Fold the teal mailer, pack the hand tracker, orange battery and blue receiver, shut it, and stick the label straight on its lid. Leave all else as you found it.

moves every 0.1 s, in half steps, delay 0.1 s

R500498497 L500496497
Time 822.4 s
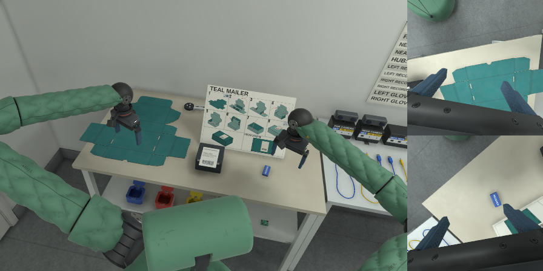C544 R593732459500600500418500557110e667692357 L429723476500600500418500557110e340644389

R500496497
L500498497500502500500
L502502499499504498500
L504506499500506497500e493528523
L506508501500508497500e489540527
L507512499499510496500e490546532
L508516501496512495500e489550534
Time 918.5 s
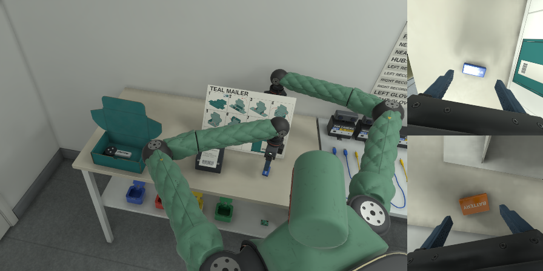C544 R601759572500600500402500481096e698692490 L583759479500600500536500593085e462717446

R497496497 L497498497
hold
hold
R499496498 L497498500
hold
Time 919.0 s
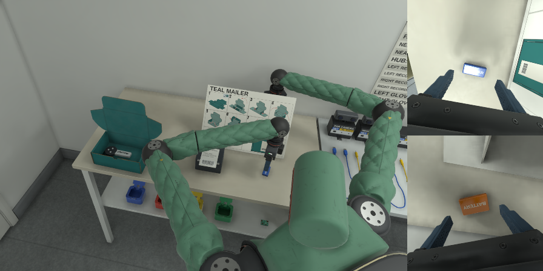C544 R600759572500600500402500481096e698692490 L583759479500600500536500593085e462717446

hold
hold
R500518497 L501520494500504500500
R502542496 L502544493500506500500
R502552496 L502552493
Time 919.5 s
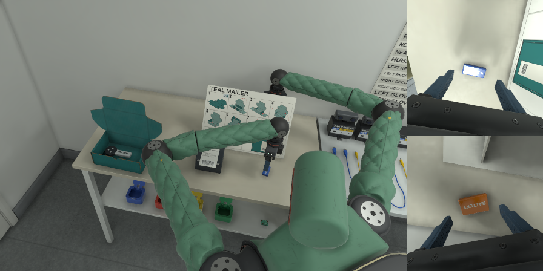C544 R600762571500600500402500481096e698693491 L583762479500600500538500593085e462720445

R500542497 L502542496
R500534497e485510510 L500534497
R499530496e483510511 L500530497
R497514497e485510510 L500518497
R499506496
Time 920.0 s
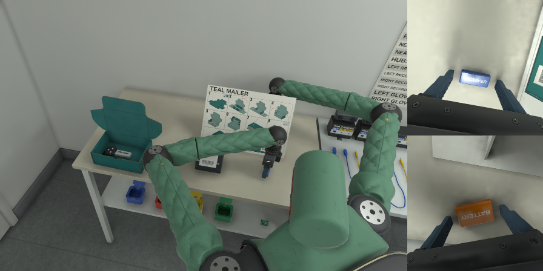C544 R601773571500600500402500481096e697696491 L583773478500600500539500592085e462725445

L499498498
hold
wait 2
R500494497 L500496497
L502494496
R500494497
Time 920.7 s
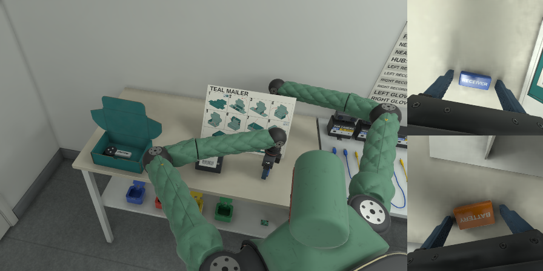C544 R601773571500600500402500481096e697696491 L583773478500600500539500592085e462725445

hold
L499498498
R500496497
R500496497502500499460 L499498498500500500460
R500496497502500499460 L499496498500500500460
R499496498500500500460 L500496497500500500460
R499496498500500500460 L500496497500500500460
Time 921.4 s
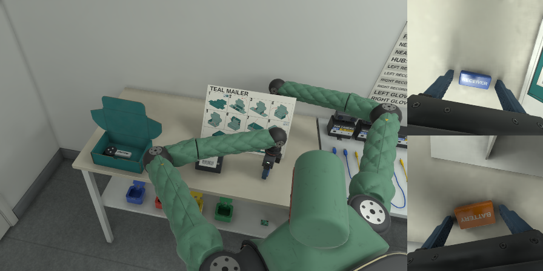C544 R601773571500600501402500481073e698696491 L583773478500600500539500592065e462725445

R500496497500500500490 L500498497500500500460
R499496496500500500490 L499498498500500500490
R500496497500500500490 L497498497500500500490
L497498497500500500490
R499496498
hold
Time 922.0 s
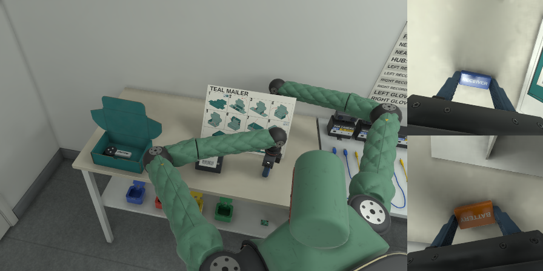C544 R601773571500600500402500481071e698696491 L583773478500600500539500592059e462725445

R497476497 L499476498
R499440496500498500500 L496440498500498500500
R499406496500492500500 L482406497500486500500
R499388496500484500500e490466500 L460394492500470500500
R499380496500476500500 L436392491500454500500e448448478
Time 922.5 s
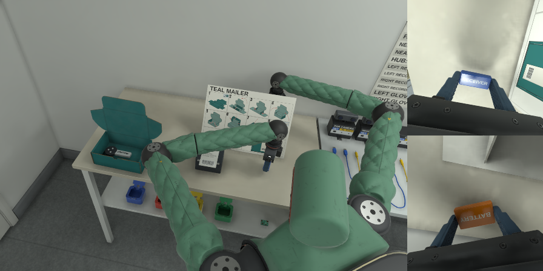C544 R601758571500600500403500475071e699691490 L579757478500600500529500596059e459717444

R499378496500468500500 L421396492500444500500
R499378496499466498500e487486506 L407408493500440500500e426422457
R500380497499466498500e481472505 L394434491500438500500e412422440
R498380494500464500500e480460504 L379456491500440500500e405450428
R494374487502462499500e478456502 L368476487500442500500e401486423
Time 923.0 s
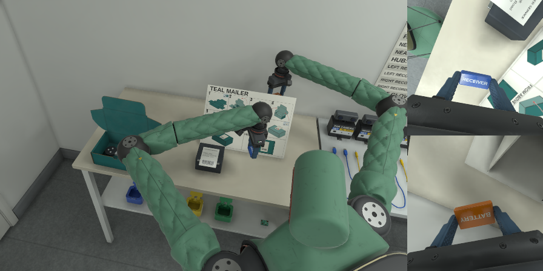C544 R601727571500600500415500448071e698681488 L554738476500600501477499597059e438699431

R487382472502460499500e480466504 L368490487498446501500e407504421
R480386460500456500500e480466504 L368494487498446501500e412506414
R477392449500452500500e480468501 L369494488500446500500e417508418
R474398443499452498500e477468503 L371492487500446500500e424508413
R479416452499462498500 L368492487500446500500e427508407
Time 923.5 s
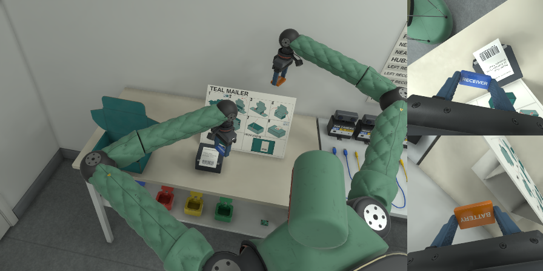C544 R596699560500600501442500418071e696671487 L520736473500600500433500575059e414700407

R487456475 L369494488498446501500e434506409
R496488493500494500500 L367494489498444501500e442504410
L370494490500446500500e447508409
L396496489501458502500e460508429
L447494492501480502500
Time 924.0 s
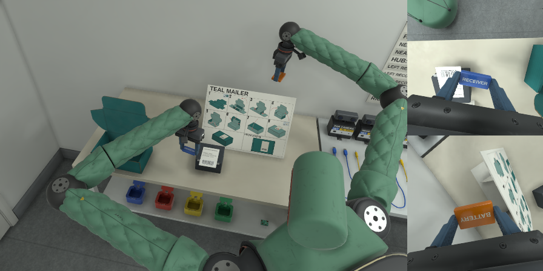C544 R595694558500600500449500414071e696669486 L488735471501600500407501537059e399700383

hold
hold
hold
hold
hold
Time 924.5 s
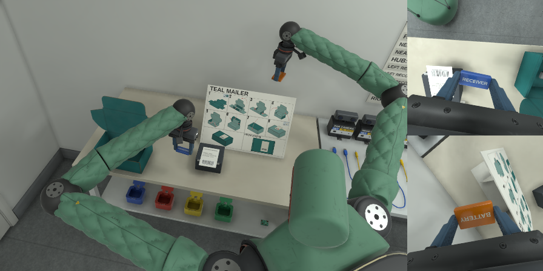C544 R595694558500600500449500414071e696669487 L486735471500600500406500535059e398700382

R498494494
hold
hold
hold
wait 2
B500502499
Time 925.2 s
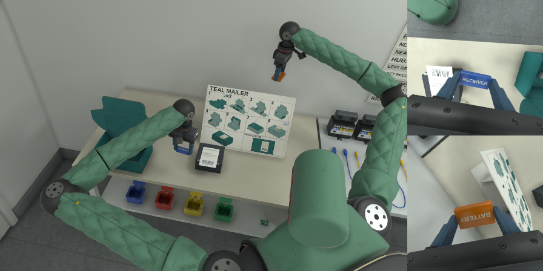C544 R595694558500600500449500414071e696669486 L486735471500600500406500535059e398700382

B499507496
B498514494
B497520491
B496526489
B496530486
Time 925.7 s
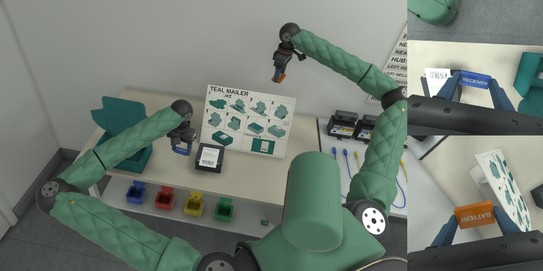C544 R593694553500600500447500415071e693668479 L483735469500600500407500538059e393700382

B495536484
B494542482
B494546480
B494550477
B493557475
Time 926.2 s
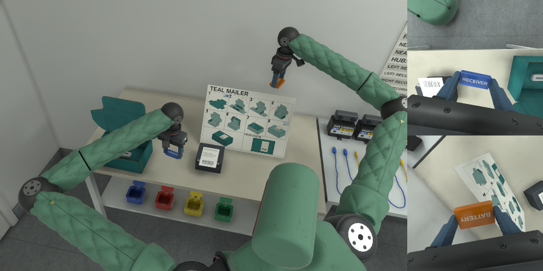C544 R590694540500600500441500419071e684669460 L474735464500600500410500544059e378700384

B492560474
B492563472
B492567470
B492570469
B491572468
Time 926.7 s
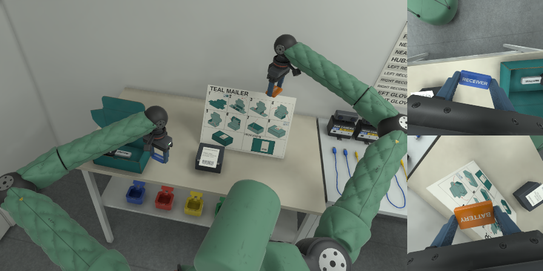C544 R582694522500600500434500425071e667669433 L459735458500600500415500553059e355700388

B491575467
B491576466
B491577466
B491578465
B491578466
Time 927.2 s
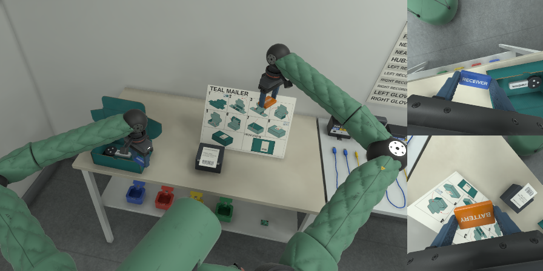C544 R571694501500600500425500434071e644669402 L440735453500600500422500563059e329700396

B491578466
B491577466
B491576466
B491574467
B491572468
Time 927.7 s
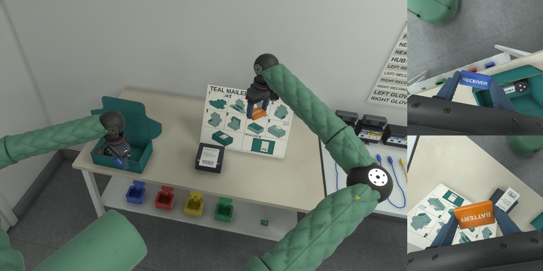C544 R556694482500600500417500444071e618669375 L421735450500600500431500572059e304700408

B492569469
B492567470
B492563472
B492561474
B493557475
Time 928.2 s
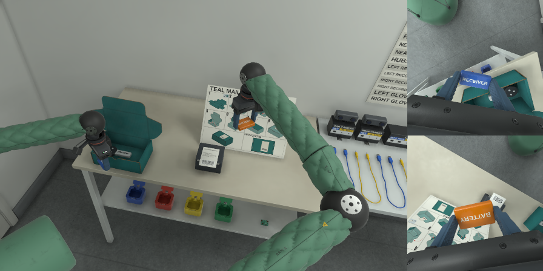C544 R543694467500600500412500453071e592669354 L405735449500600500438500579059e284700419

B494551477
B494546479
B494543481
B495537483
B496533486
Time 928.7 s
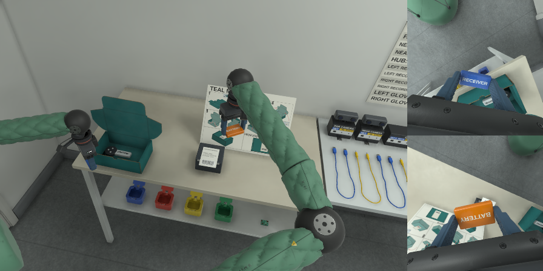C544 R532694457500600500409501459071e573669341 L393735450500600500444500583059e271700429

B497526489
B497521490
B498515493
B499509496
hold
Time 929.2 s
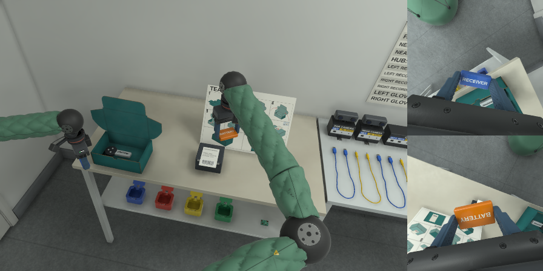C544 R527694454501600500407501462071e565669336 L388735450500600500447500585059e265700433

hold
R456520513500488500500
R410542529500474500500
R382554539500468500500e467508573
R382554539500468500500e464506573
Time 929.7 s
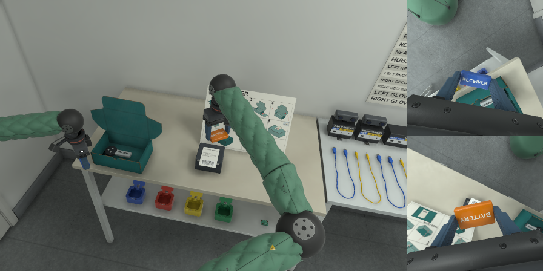C544 R514701459500600500414500449071e562670344 L389735450500600500447500585059e265700433

R387554535500468500500e461510576
R391554534500468500500e458518581
R390554536501468502500e455520581
R388552537501470502500e449518583
R387554535501468502500e446520583
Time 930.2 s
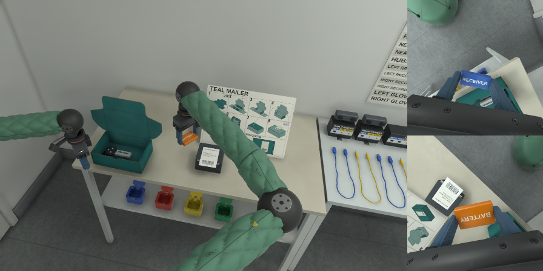C544 R485716469500600500431500427071e552672361 L389735450500600500447500585059e265700433

R388556537500468500500e442522584
R390554536500468500500e437526585
R390554536500470500500e433528583
R391554537501470502500e429530581
R393554536501470502500e427532578
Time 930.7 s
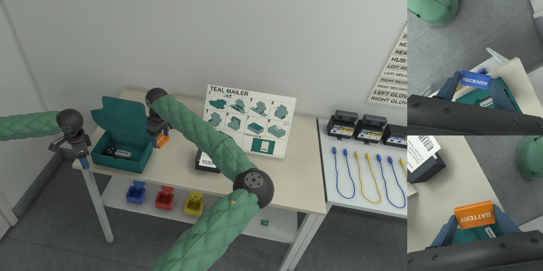C544 R457731479500600500454500411071e537677381 L388735451500600500447500585059e265700433

R390554536501468502500e421538580
R394556535500468500500e418542577
R415564528502476499500e430542563
R438578519503482500500e447550549
R471586508501490502500e472552528
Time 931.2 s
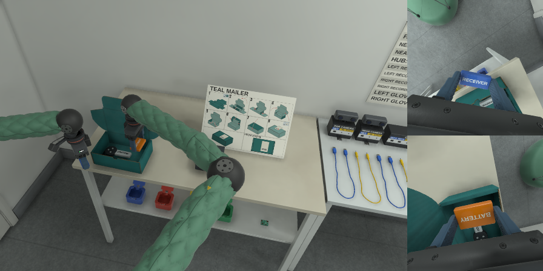C544 R433748487501600500477500403071e521685396 L388736451500600500447500585059e265700433

R490590500
R503584497
R503574497
R500556497e489538512
R500538497e489524509
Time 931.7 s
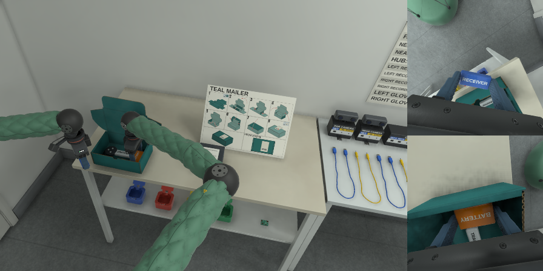C544 R431770488500600500478499402071e519696398 L388735451500600500447500585059e265700433

R502516496e492516506
hold
hold
R502500499
R502498499500500500515
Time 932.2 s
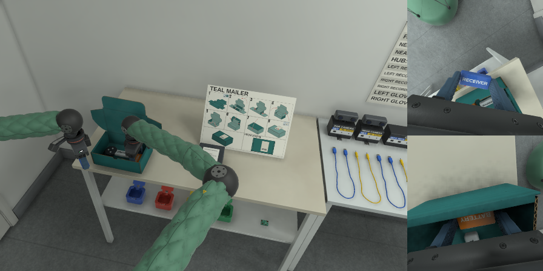C544 R431772488500600500478500402071e520696398 L388735450500600500447500585059e265699433

hold
hold
hold
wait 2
R500488497
R500446497
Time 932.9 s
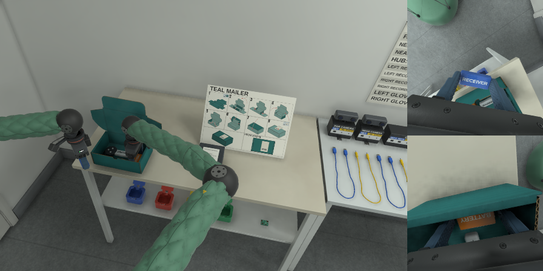C544 R431772488500600500478500402086e520696398 L388735451500600500447500585059e265699433

R500400497 L505498503500496500500
R500372497e492450499 L528506537500474500500
R506374495501502502500e495450497 L551518575500450500500
R541400487503500513500e536476471 L566526596500436500500
R578434478503498526500e577514445 L567528598501434502500
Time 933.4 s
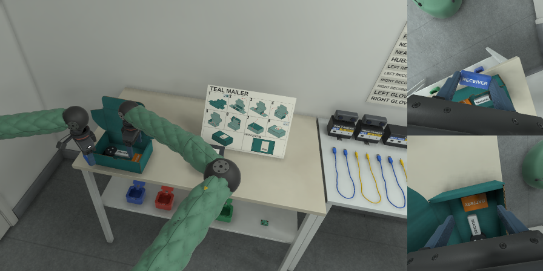C544 R432746487499600501478500403086e523684394 L395738461500600500429500570059e275700438

R604444472505498535500e599530425 L571526600501432502500
R602442471505498537500e593532421 L567528595503434500500
R598442474505498537500e581538426 L547546570502450499500
R588440490505498537500e563540438 L524564542502470499500
R568440530506498539500e530542473 L508582519502486499500
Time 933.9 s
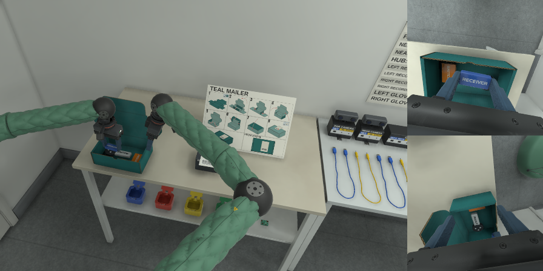C544 R457732482469595505480498402086e547691373 L410748483499600499403500526059e290704443

R545440571506498539500e490542519 L501590507
R524446599506496539500e459534551 L497584500
R514452602505498535500 L497572500
R506468567503500523500 L499552498
R499484524 L497534497
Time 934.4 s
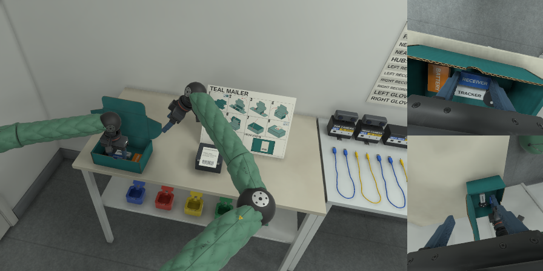C544 R467719501440580508483496402086e543697379 L411769485500600500403500522059e291714443

L498514494
L499500496
hold
hold
R497500500
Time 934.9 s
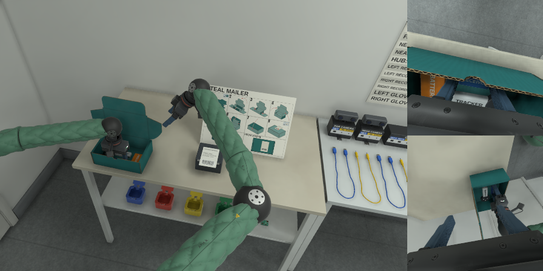C544 R467718502438578508483497402086e542697380 L411772485500600500403500522059e291716443

hold
R497498497
hold
hold
hold
R496496495503506497460 L499498498500500500515
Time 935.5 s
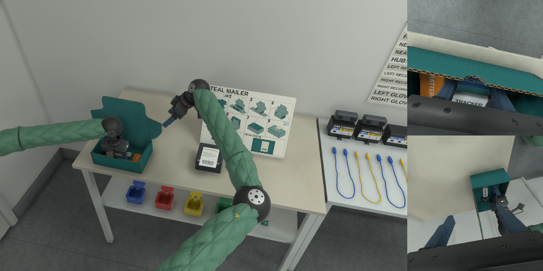C544 R467719502439578508483497402086e542698379 L411772485500600500403500522059e291716443

R492496491506512498460
R494494492504510499460
R496496495500504500460 L499488498
R497498500500500500477 L497446500e511480504
L497400500e512456506
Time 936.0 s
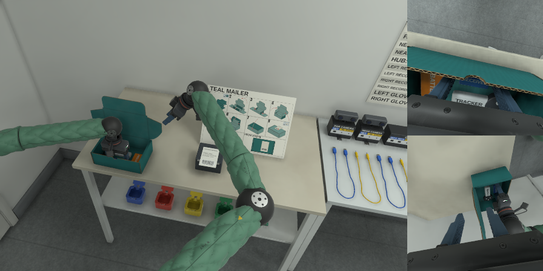C544 R466719501440579513477499403045e545697377 L411769485500600500403500522074e291714443

L499372498e512442506
L493372498502504499500
L468384511506528488500
L436396523512554477500
L417408531516568472500
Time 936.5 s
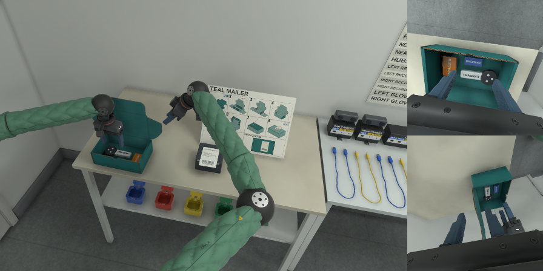C544 R466719501440579513477499403040e544697377 L405739487508600503409506540074e283702441

L416406533517574470500e408500464
L420406529516572469500
L422406530516572469500
R500496497 L426422539517574470500
L433442557519576469500
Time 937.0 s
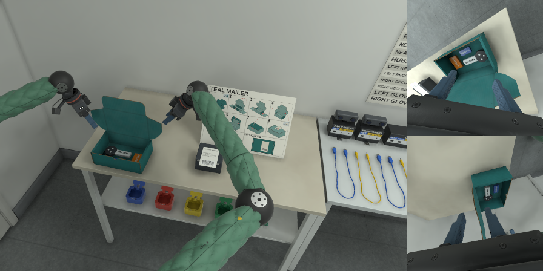C544 R466718501440579513477499403040e545698377 L384716496538593503456515588074e261703431

L448480579517574470500e505540503
L459510598516574469500e532544518
L468526609516574469500e562546532
L468530603517568470500e573540536
L482516564513544481500e562526529
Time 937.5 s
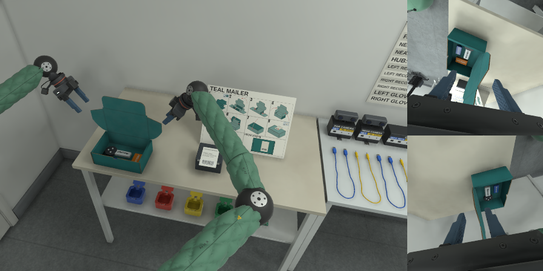C544 R466719502440579513477499403040e545697377 L373717521558580484521504598074e266712434

L494506521e538514518
Le520506509
hold
hold
L503498500
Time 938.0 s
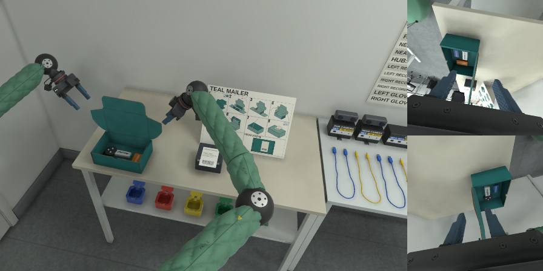C544 R466718501440579513477499403040e545697377 L372718523559579482528501596074e269714435

R503500500 L504498502
R504498499 L506498501
hold
hold
R502498496
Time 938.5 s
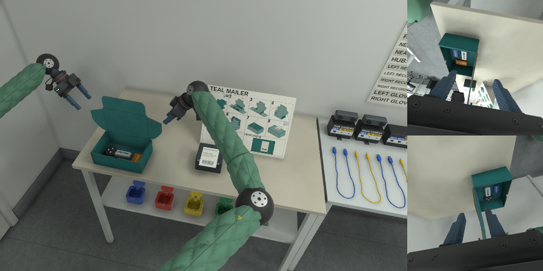C544 R466718502440579513477499403040e545697377 L372718524559579482528501596074e269714435

hold
R497504500500500500490 L505502496500500500460
R478524502 L521524488500494500460
R464544503 L536544484500488500460
R460550504e474526529 L539550484500490500477e514528504
R467540507e475520526 L532540489e518518506
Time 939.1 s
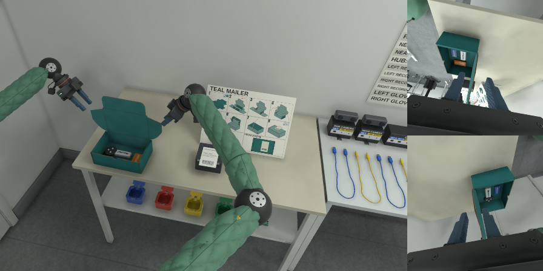C544 R462725502440579513477499403030e543701379 L377725522559579485523501597034e269718435

R470536504e474520529 L531536488
R474532503 L527532489
R484518500 L519520492
R494504499
hold
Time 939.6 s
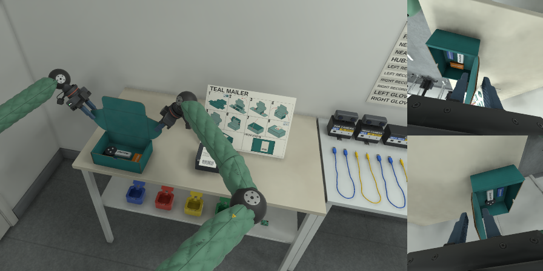C544 R455733504440579513477499403030e541703381 L383733520560579485523501597030e270721435

hold
R500496497
hold
R500496497 L499496496
R499494496
L497494497
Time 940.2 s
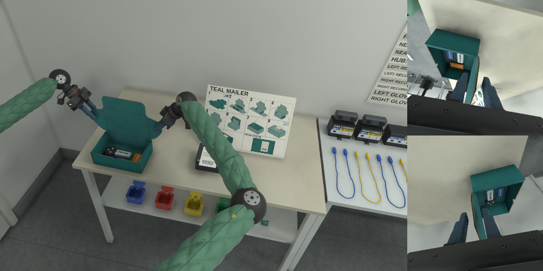C544 R455733504440579513477499403030e541703381 L383733520560579485523501597030e269721435

hold
L500496497
R502498499500500500470 L502498496500500500470
hold
hold
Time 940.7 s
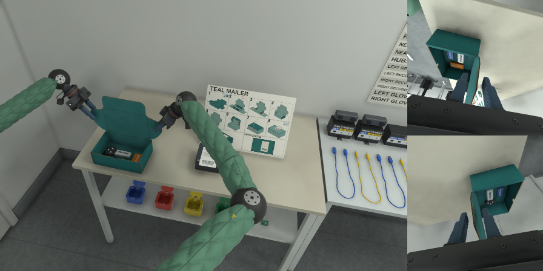C544 R455733504440579513477499403028e541703381 L383733520560579485523501597024e269721435

hold
hold
hold
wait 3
R497496490502516499500 L500496490502484499500
R494496479504542499500 L499496480504460499500
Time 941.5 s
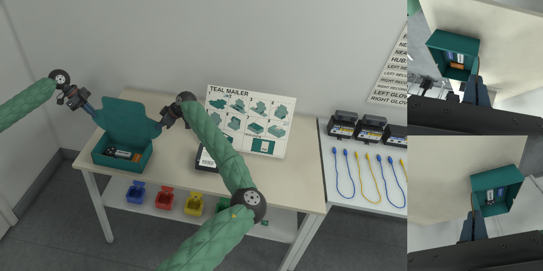C544 R455733504440579514476499403002e542703380 L383733520560579486522501598002e268721434

R489498470507558499500e539480456 L500496469506442498500
R485498469507564499500 L502498465506436498500e442500467
R483498473507564499500 L505498468506434495500
R481500477506562501500 L507500471505436496500
R482502481501562502500 L511502476500438497500
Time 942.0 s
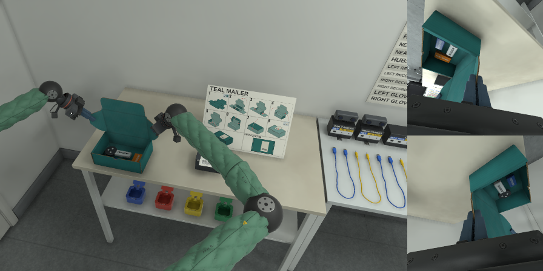C544 R452733497456577547431505428002e551693369 L383733513560577523470495595002e251720425

R481500490497564503500 L516498482496436498500
R481496495494564502500 L517496486493436501500
R479496496494566502500 L520496486493434501500
R478498495497564503500 L521498485496436498500e544490529
R477498493501562502500 L521498485499438498500
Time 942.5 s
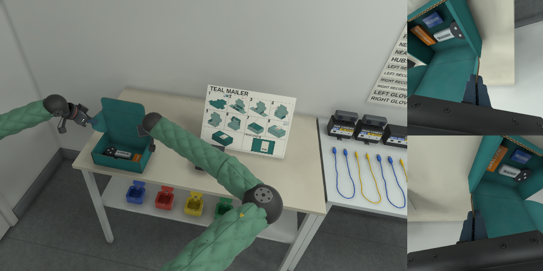C544 R447733495487577562402501478002e545684374 L387733508539577550422499562002e255716428

R475502492507562502500e445488555 L522500482505438496500
R473506489516562500500e442492555 L521504478514438491500
R476514481532550498500 L513514471527450489500
R483524470546532493500 L505524465544468485500
R488534463558514489500 L498534460556484483500e483560483
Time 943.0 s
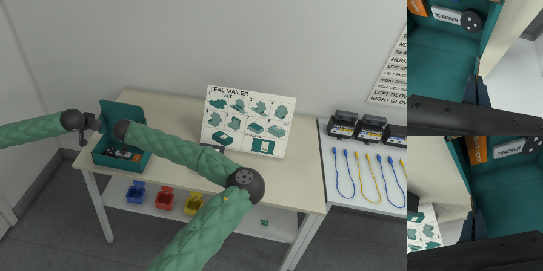C544 R441735492521566572404499529002e535683384 L391735503513566574401501516002e263720432

R492540462562504488500 L495540463561494483500e471566474
R495544468563502485500 L495544468563498485500
R496548473561502486500e489576522 L494548474561500486500
R496540480550500488500e482562522 L495538478551500490500
R500522487528500493500e490534513 L497522487529500494500
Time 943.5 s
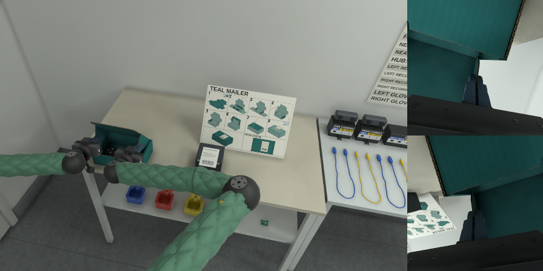C544 R439746484528517595405493529002e534698388 L390746495515517597401507514002e256738425

hold
hold
hold
R502498499
hold
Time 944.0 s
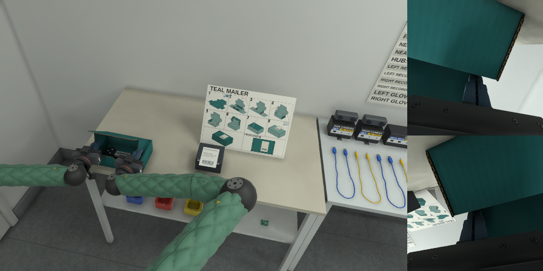C544 R438748483528509596404493528002e534699388 L389748494516509598401507515002e256739424

hold
hold
L502500499500500500540
L500498497500500500540
L500498497500500500540
L502496499500500500535
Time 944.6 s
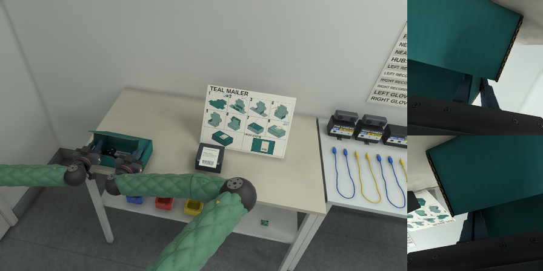C544 R438748483528509596404493528002e534699388 L389748494516509598401507515042e256739424

hold
hold
hold
hold
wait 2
L497494474
